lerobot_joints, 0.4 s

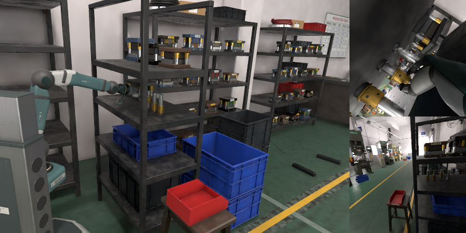R joints 38 5 102 -5 -82, 545 -418 985, 24 -94 -24, 97 25 -2, 13, tips 17 31 124, 16 73 125, 6 45 62. Torso joints 300. Camera -918 -824 1307, 95 15 -28, 17 -98 5
{"j1.pos": 38.0, "j2.pos": 4.6, "j3.pos": 102.0, "j4.pos": -5.0, "j5.pos": -82.4, "grip.pos": 14, "thumb_x.pos": 17.0, "thumb_y.pos": 30.5, "thumb_z.pos": 124.0, "index_x.pos": 15.9, "index_y.pos": 72.8, "index_z.pos": 125.0, "middle_x.pos": 6.4, "middle_y.pos": 44.7, "middle_z.pos": 62.5, "t1.pos": 299.8}

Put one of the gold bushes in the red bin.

{"j1.pos": 37.9, "j2.pos": 4.1, "j3.pos": 100.4, "j4.pos": -3.1, "j5.pos": -82.4, "grip.pos": 0, "thumb_x.pos": 17.5, "thumb_y.pos": 54.5, "thumb_z.pos": 115.2, "index_x.pos": 18.2, "index_y.pos": 49.3, "index_z.pos": 118.0, "middle_x.pos": 6.3, "middle_y.pos": 44.2, "middle_z.pos": 63.1, "t1.pos": 300.0}
